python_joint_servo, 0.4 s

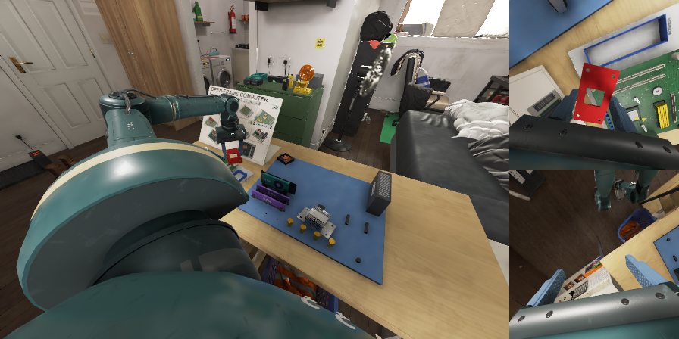R joints 113 67 -81 123 -65 109 -119, 329 -268 295, 1 1 -100, 0 100 1, 110. L joints 67 96 -78 84 94 -80 61, 323 622 85, 1 0 -100, -96 29 -1, 57. Torso joints 380. Base. Head 57 40. Camera 76 71 498, 42 64 -64, 84 -54 0
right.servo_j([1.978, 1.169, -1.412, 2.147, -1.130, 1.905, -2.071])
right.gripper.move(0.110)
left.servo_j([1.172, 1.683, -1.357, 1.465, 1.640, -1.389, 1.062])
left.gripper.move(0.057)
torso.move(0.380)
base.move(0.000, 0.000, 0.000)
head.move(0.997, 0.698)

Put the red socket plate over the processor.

right.servo_j([1.978, 1.168, -1.411, 2.147, -1.130, 1.906, -2.071])
left.servo_j([1.232, 1.777, -1.452, 1.398, 1.680, -1.369, 1.211])
left.gripper.move(0.047)
